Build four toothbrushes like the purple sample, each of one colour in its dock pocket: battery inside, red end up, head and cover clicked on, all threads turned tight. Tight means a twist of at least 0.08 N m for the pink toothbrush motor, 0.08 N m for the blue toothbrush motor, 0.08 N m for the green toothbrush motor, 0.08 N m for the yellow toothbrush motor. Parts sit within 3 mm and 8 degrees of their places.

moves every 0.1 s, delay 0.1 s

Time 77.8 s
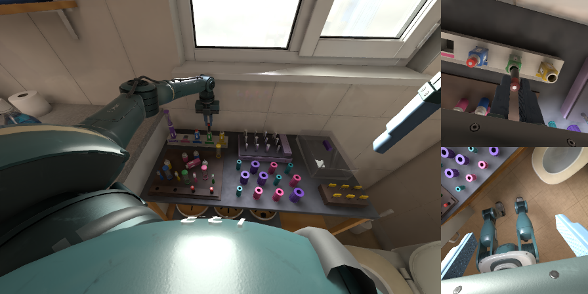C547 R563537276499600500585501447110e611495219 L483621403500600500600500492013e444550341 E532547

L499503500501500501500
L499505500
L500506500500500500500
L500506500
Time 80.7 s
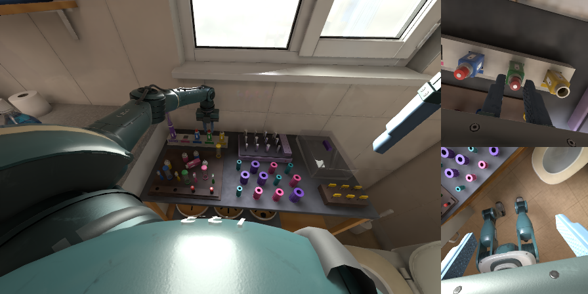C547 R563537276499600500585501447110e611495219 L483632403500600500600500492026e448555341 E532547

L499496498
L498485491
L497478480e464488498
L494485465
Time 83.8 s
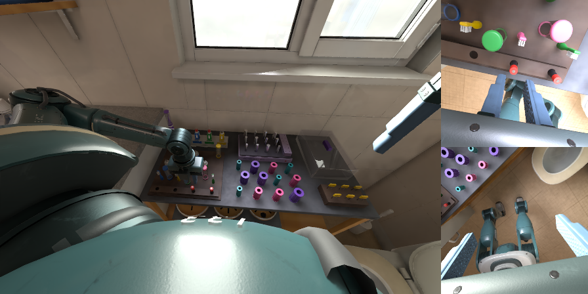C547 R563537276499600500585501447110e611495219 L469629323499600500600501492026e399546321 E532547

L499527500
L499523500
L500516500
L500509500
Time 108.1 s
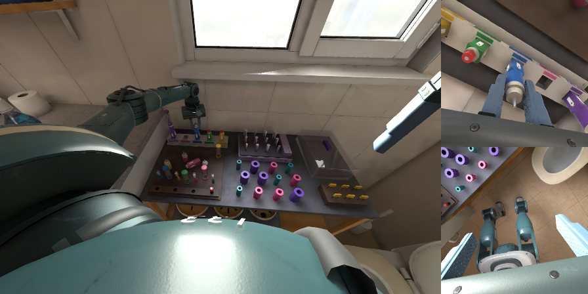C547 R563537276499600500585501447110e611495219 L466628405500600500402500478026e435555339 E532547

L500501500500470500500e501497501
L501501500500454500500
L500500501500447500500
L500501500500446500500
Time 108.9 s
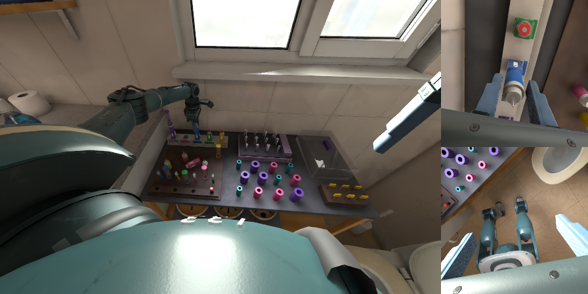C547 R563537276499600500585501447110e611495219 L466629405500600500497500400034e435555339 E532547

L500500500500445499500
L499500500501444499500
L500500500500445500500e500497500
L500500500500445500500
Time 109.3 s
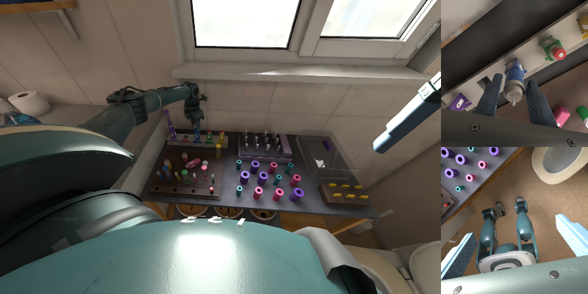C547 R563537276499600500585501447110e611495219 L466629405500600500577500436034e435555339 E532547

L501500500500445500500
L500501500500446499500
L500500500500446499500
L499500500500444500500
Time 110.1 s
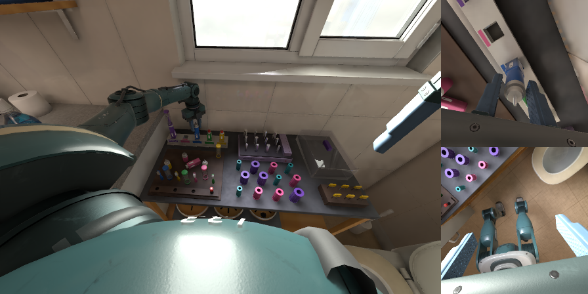C547 R563537276499600500585501447110e611495219 L466628405500600500567500574034e435555339 E532547

L500500500501445500500e499497501
L499500500500445500500
L500500500500445499500
L500501500500449499500
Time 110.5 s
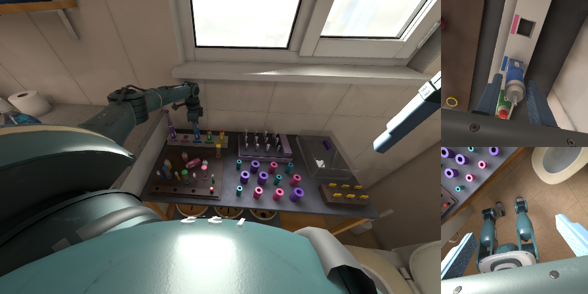C547 R563537276499600500585501447110e611495219 L466628405500600500483500599034e435555339 E532547

L500500500500468500500
L500499500500488500500
hold
hold
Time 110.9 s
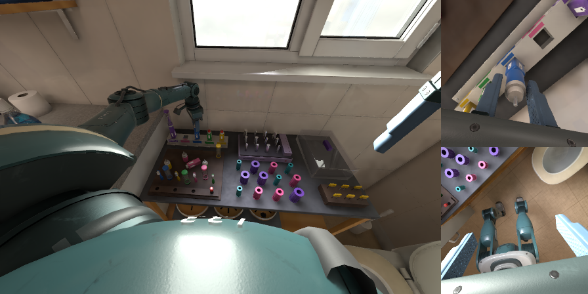C547 R563537276499600500585501447110e611495219 L466628405500600500456501590034e435555339 E532547

L500500500500508500486
L500500500500518501500
L500500500500533501500
L500500500500547500500e500497501
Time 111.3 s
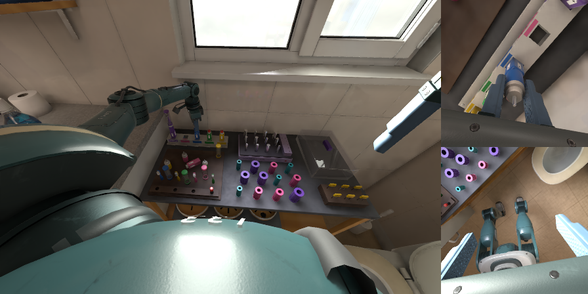C547 R563537276499600500585501447110e611495219 L466628405500600500473500596025e435555339 E532547

L500500500500553500500
L500500500500554500500
L500500500500554500500
L500500500500554500500
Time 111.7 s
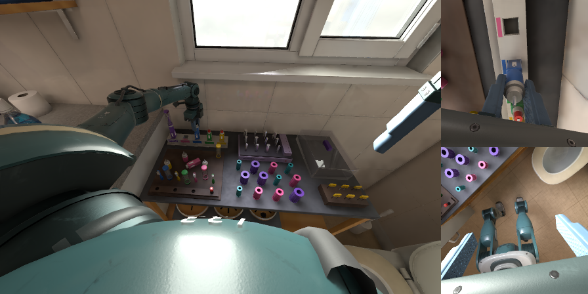C547 R563537276499600500585501447110e611495219 L466628405500600500548500588025e435555339 E532547

L501500500500555500500
L501500500500555501500e501497501
L501500500500555501500
L500500500500554500500
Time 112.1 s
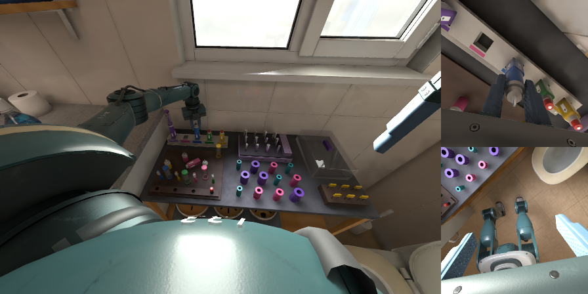C547 R563537276499600500585501447110e611495219 L466628405499600500596500527025e435555339 E532547

L500500500499555500500
L500500500500555500500
L500500500500554500500
L500500500500555500500e500497501
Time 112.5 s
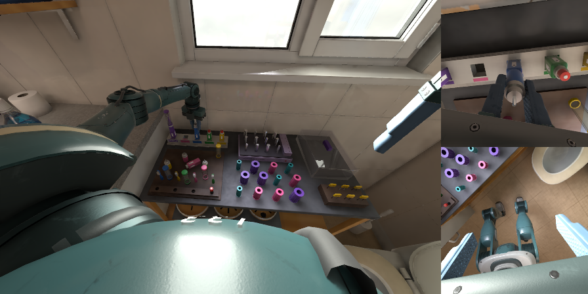C547 R563537276499600500585501447110e611495219 L466628405500600500581500441025e435555339 E532547

L500500500500555501500
L500500500500554501500
L500500500500554501500
L500500500500555500500
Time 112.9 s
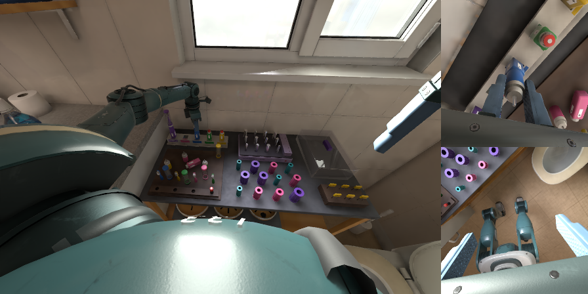C547 R563537276499600500585501447110e611495219 L466628405500600500523500403025e435555339 E532547

L500499500500555500500
L500499500500555501500e500497500
L500499500500555501500
L500500500500554500500
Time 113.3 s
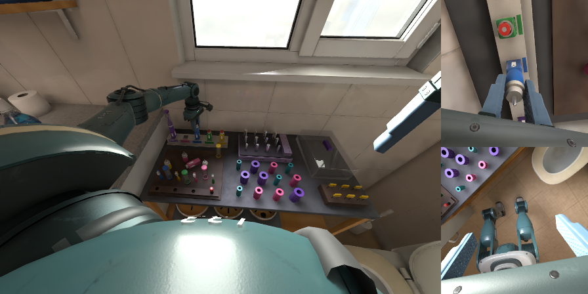C547 R563537276499600500585501447110e611495219 L466628405500600500437500422025e435555339 E532547

L500500500500554500500
L500500500500551500500
L500500500500532500500
hold
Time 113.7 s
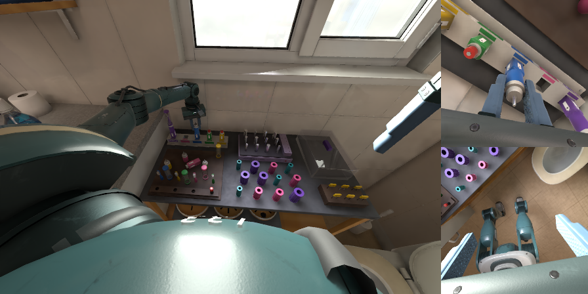C547 R563537276499600500585501447110e611495219 L466629405500600500403500475025e435555339 E532547

L500500500500502500500
hold
hold
L500500500500494500510
L500501500500486500509e500497500
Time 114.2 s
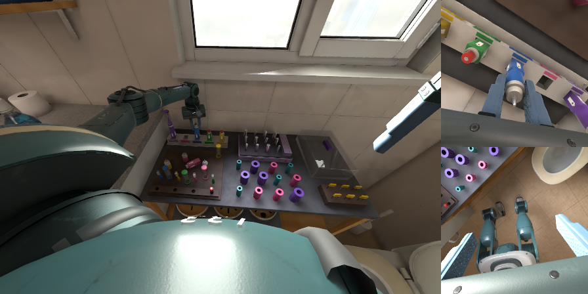C547 R563537276499600500585501447110e611495219 L466629405500600500402500479025e435555339 E532547

L500501500500470500500
L500500500500454500500
L500500500500446500500
L500500500500445500500
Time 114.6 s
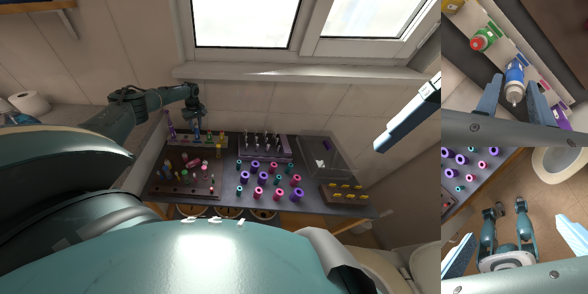C547 R563537276499600500585501447110e611495219 L466629405500600500419500441034e435555339 E532547

L500500500500446500500e500498500
L500500500500445500500
L500500500500445500500
L500501500500445499500
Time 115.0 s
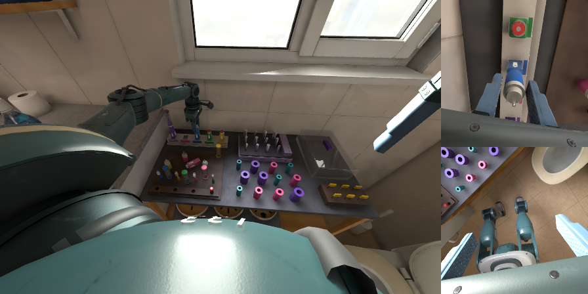C547 R563537276499600500585501447110e611495219 L466629405500600500486500401034e435555339 E532547

L500500500501445500500
L500500500500445500500e500496500
L500500500500445499500
L500499500500445499500
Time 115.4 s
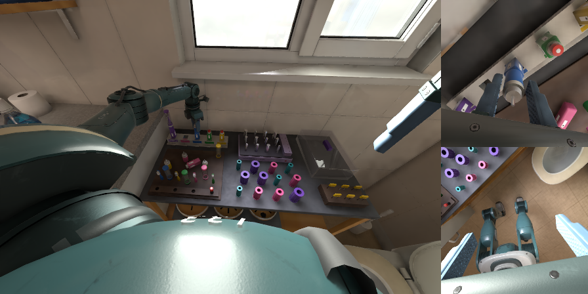C547 R563536276499600500585501447110e611495219 L466629405500600500563500422034e435555339 E532547

L500500499500445500500
L500500500500445500500
L500500500500445500500
L500500500500445499500
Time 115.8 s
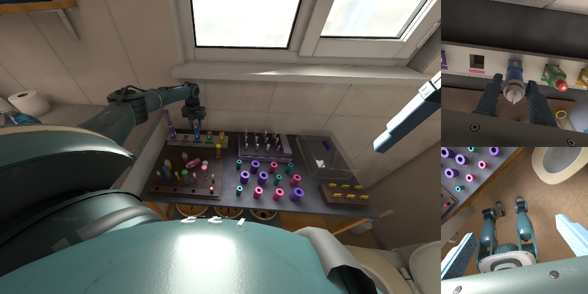C547 R563537276499600500585501447110e611495219 L466629405500600500600500491034e435555339 E532547

L500500500500445499500e500498500
L499500500500445500500
L500500500500445500500
L500501500500445500500
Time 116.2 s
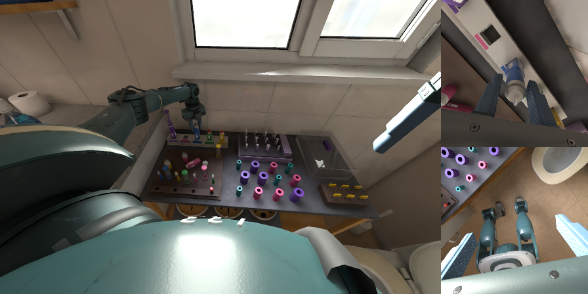C547 R563537276499600500585501447110e611495219 L466629405500600500568500573034e436556339 E532547

L500500500501444500500
L500500500501445500500e498498500
L500500500500445499500
L500499500500449499500
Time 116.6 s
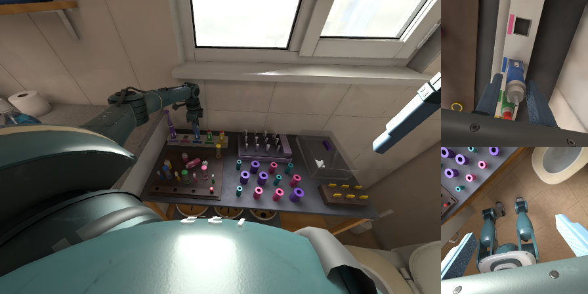C547 R563537276499600500585501447110e611495219 L466629405499600500503500600034e435556339 E532547

L500500500500467500500
hold
L501500500500498500500
L500500500
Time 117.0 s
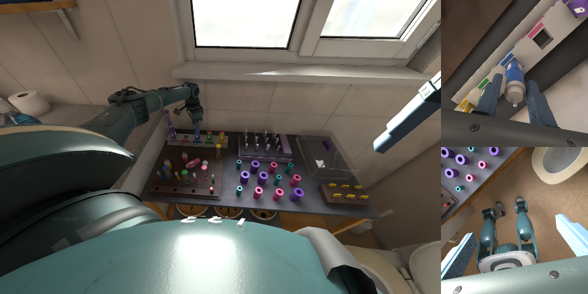C547 R563537276499600500585501447110e611495219 L466629405500600500456500590034e435556339 E532547

hold
hold
hold
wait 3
L500500500500510500486
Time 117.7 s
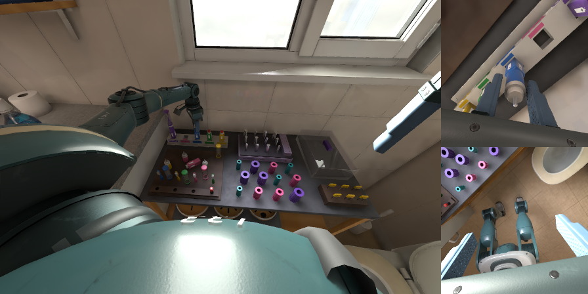C547 R563537276499600500585501447110e611495219 L466629405500600500456500590034e435556339 E532547

L500500500500522500500
L499500500500538500500
L500500500500549500500e500497501
L500500500500554501500
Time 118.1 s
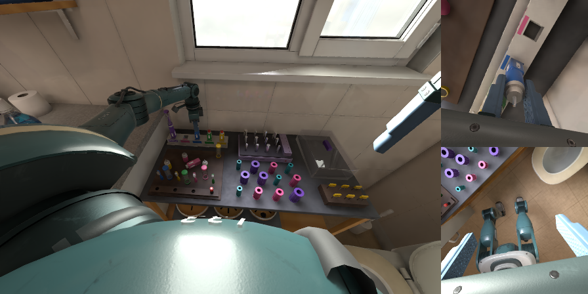C547 R563537276499600500585501447110e611495219 L465629405500600500495500600025e435556339 E532547

L500500500500556501500
L500500500500557501500
L500500500500557500500
L500500500500557500500
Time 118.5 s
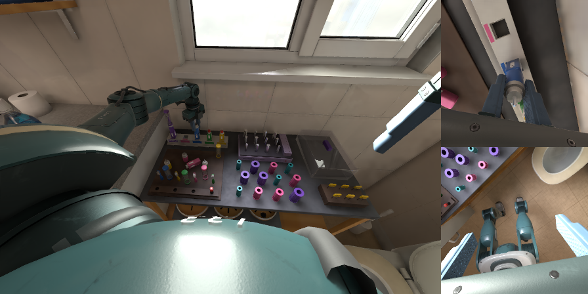C547 R563537276499600500585501447110e611495219 L466629405500600500577500564025e435556339 E532547

L500500500500556501500e501496502
L500500500500556501500
L500500500500556501500
L500500500500556500500
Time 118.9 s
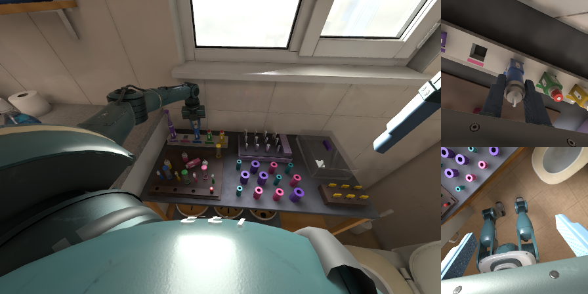C547 R563537276499600500585501447110e611495219 L466629405500600500600500497025e435555339 E532547

L500500500500556500500
L500500500500557501500
L500500500500557501500
L500500500500556501500e501498501
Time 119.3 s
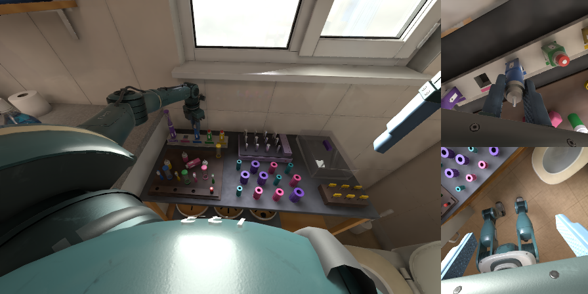C547 R563537276499600500585501447110e611495219 L466629405500600501565500424025e435555339 E532547

L500499500500556501500
L500499500500556501500
L500500500499555500500
L500500500500546500500
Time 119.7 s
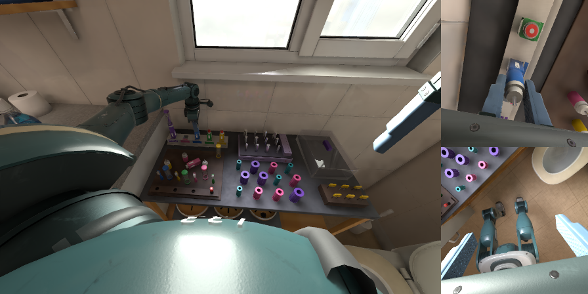C547 R563537276499600500585501447110e611495219 L466629405500600500489500401025e435555339 E532547

L500500500500536500500
L500500500500532501500e501497501
L500500500500529501500
L500500500500518500500
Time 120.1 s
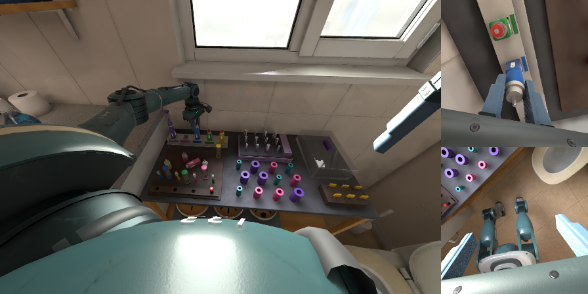C547 R563537276499600500585501447110e611495219 L466629405500600500439500421025e435555339 E532547

L499500500500507500500
hold
hold
L500500500500500500512
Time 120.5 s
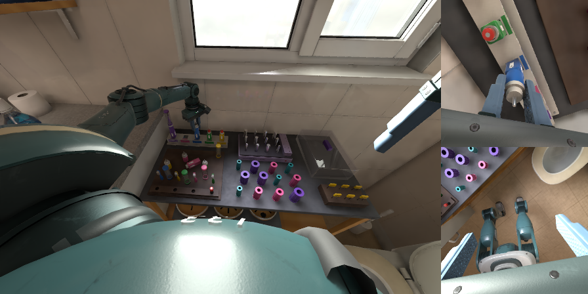C547 R563536276499600500585501447110e611495219 L466629405500600500431500427025e435555339 E532547

hold
hold
hold
L500497500
L500483499
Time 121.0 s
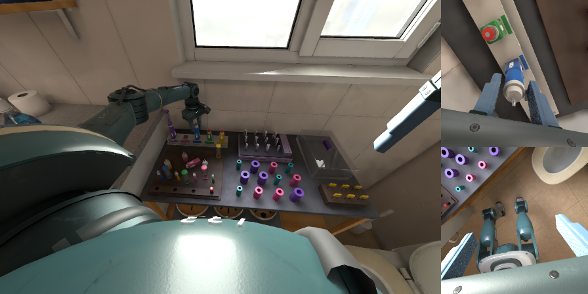C547 R563536276499600500585501447110e611495219 L466629405500600500431500427037e435555339 E532547

L500469498500499500500
L503468492500491500500
L505476485500482500500
L505487481500474500500
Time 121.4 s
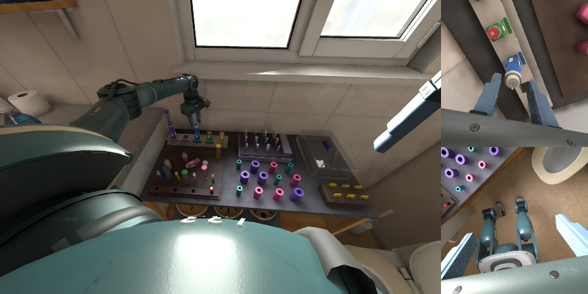C547 R563536276499600500585501447110e611495219 L466619403500600500435500424037e431550339 E532547

L505496480500468500500e483494495
L506503478500466499500
L507505477500466499500
L507506476499465500500
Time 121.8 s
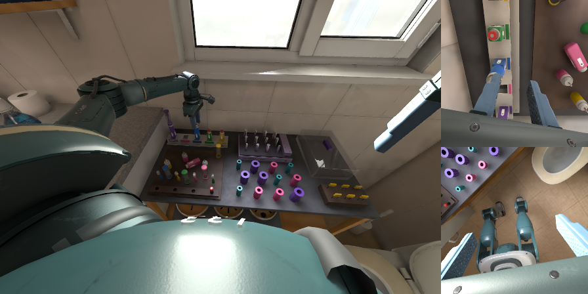C547 R563536276499600500585501447110e611495219 L468616395500600501473501404037e422548336 E532547

L507506476499465500500
L507506475499465499500
L507506476500466499500
L507506476500466500500
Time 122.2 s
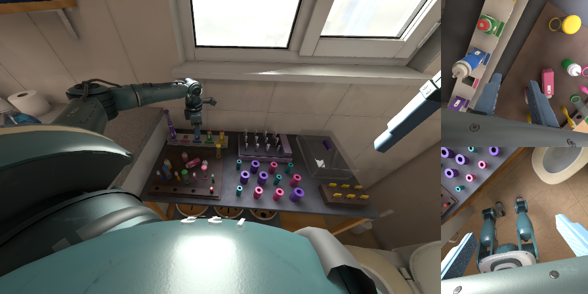C547 R563536276499600500585501447110e611495219 L471618383500600500529500404037e416549333 E532547

L507506475500466500500e494498497
L507505476499465499500
L507505476499465499500
L507506475499465500500
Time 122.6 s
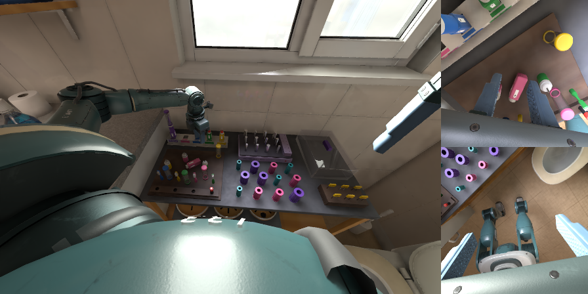C547 R563537276499600500585501447110e611495219 L474621374500600501567500426037e414549332 E532547

L507506475500466500500
L507506476500466500500
L507506476500466500500
L507505477500467500500
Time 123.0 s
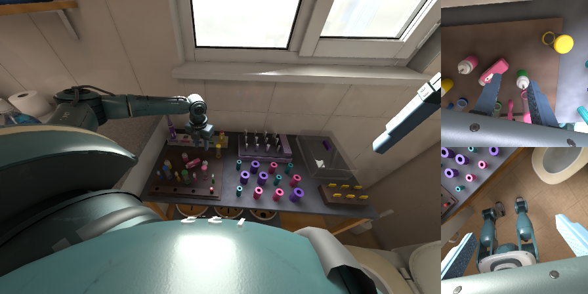C547 R563537276499600500585501447110e611495219 L477624363500600500595500468037e412551330 E532547

L506505478499469499500
L503503487499481499500
L501501495500493500500
hold
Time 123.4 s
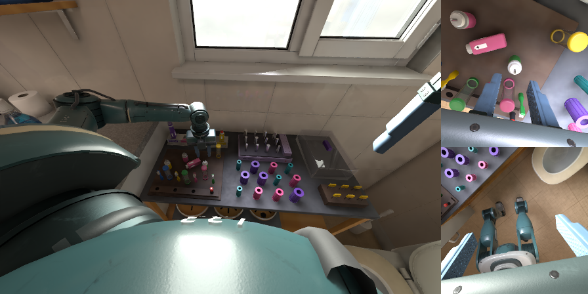C547 R563537276499600500585501447110e611495219 L479625355500600500600500508037e411552330 E532547

hold
L500514501e503501502
L500528502
L500536502
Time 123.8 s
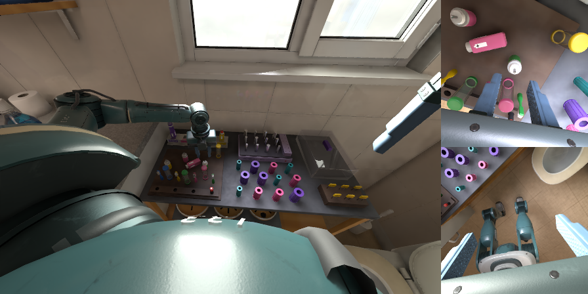C547 R563537276499600501585501447110e611495219 L479627355500600500600500509037e411552330 E532547

L499537500
L499531499
L500522500
L500512500
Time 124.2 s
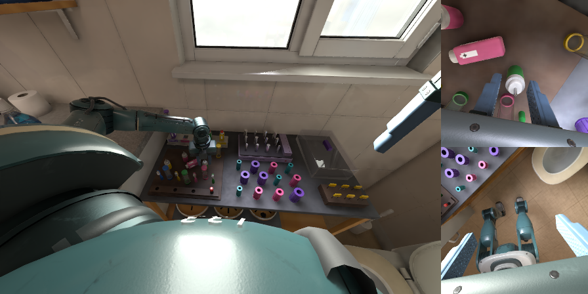C547 R563536276499600500585501447110e611495219 L479642355500600500600500509037e415557330 E532547

hold
hold
hold
L500500500500500500486
hold
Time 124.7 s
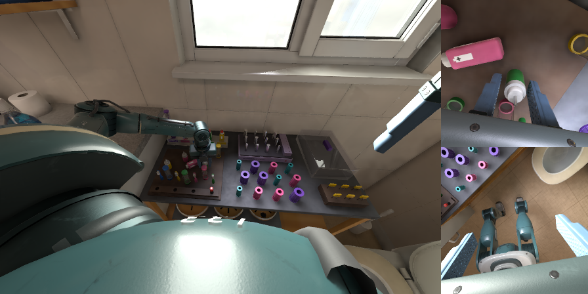C547 R563537276499600500585501447110e611495219 L479645355500600500600500509037e416559331 E532547

hold
hold
L500493502500499500500
L500480504500496500500
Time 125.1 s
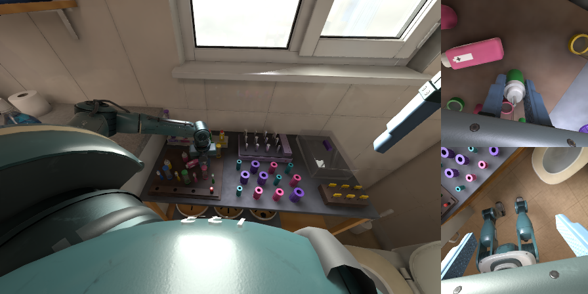C547 R563537276499600500585501447110e611495219 L479645355500600500600500509025e416559331 E532547

L501473511500488500500
L502477520500477500500
L502483527500469500500
L502484529500467500500e509495506
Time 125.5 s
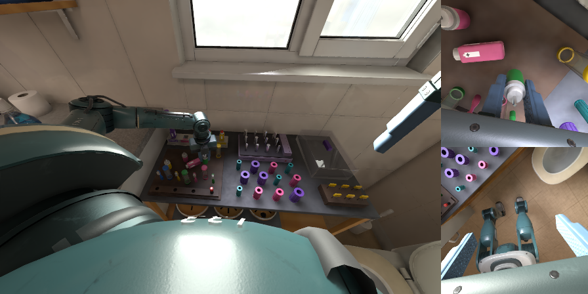C547 R563537276499600500585501447110e611495219 L480635361500600500594500533025e416556332 E532547

L502484529500467500500e510496506
L502484528500467500500e511497506
L502485528500467499500e511497506
L502485529500467500500
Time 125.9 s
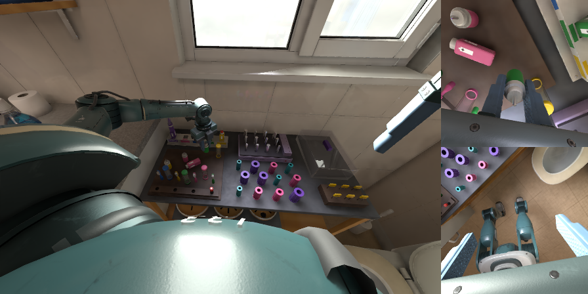C547 R563537276499600501585501447110e611495219 L480630372500600500572500570025e419555334 E532547

L502484529500467500500
L502484529501467500500
L501486529501468500500
L502489530500468500500
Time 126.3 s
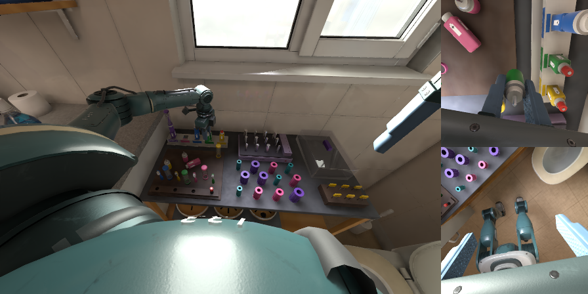C547 R563537276499600500585501447110e611495219 L481623384500600500530500595025e426554336 E532547

L502493530500467500500
L502496531501467500500
L501502527501471500500
L501508520500476500500
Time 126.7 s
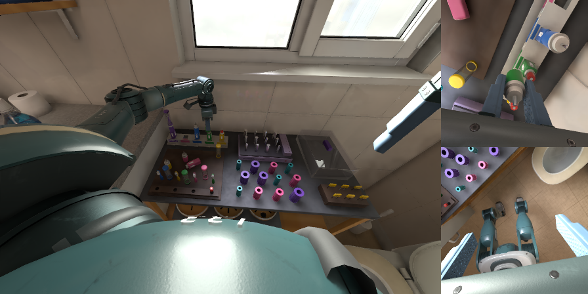C547 R563537276499600500585501447110e611495219 L482619397500600500482500598025e436554339 E532547

L501510512500484500500
L500506505501492500500
Le499498501
hold
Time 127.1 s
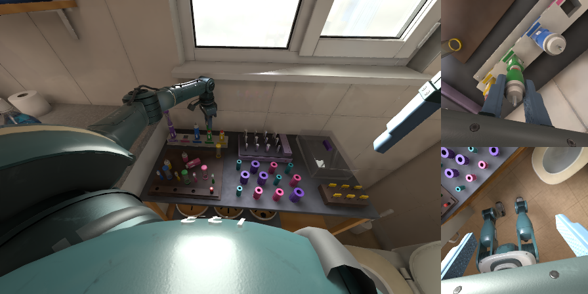C547 R563537276499600500585501447110e611495219 L483622403500600500457500590025e444555340 E532547

hold
hold
L500501501
L500502501
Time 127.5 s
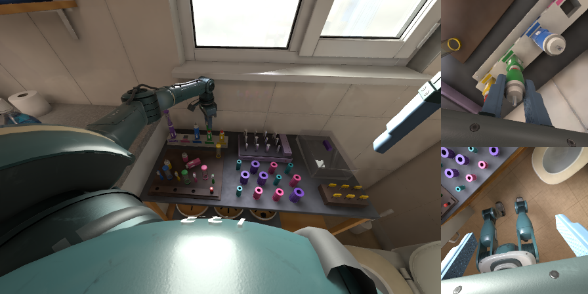C547 R563537276499600500585501447110e611495219 L483623403500600500457500590025e444555340 E532547

L500505500
L500508500
L500509500
L500509500
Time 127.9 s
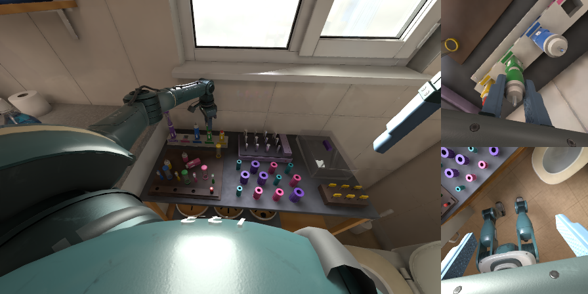C547 R563537276499600500585501447110e611495219 L483625404500600500457500590025e445556340 E532547

L501508500
L500506500
L500503500
hold
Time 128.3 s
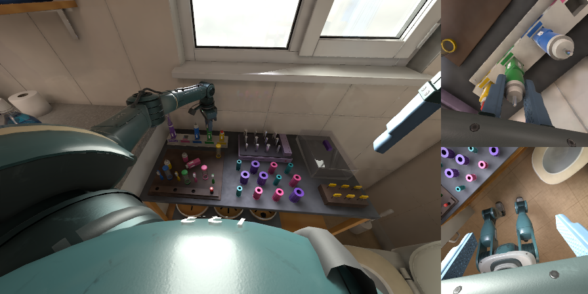C547 R563537276499600500585501447110e611495219 L483628404500600500458500591025e446557340 E532547

hold
L499502500500508501495
L499502500500518501500
L499502500500533501500
L499502500500547500500
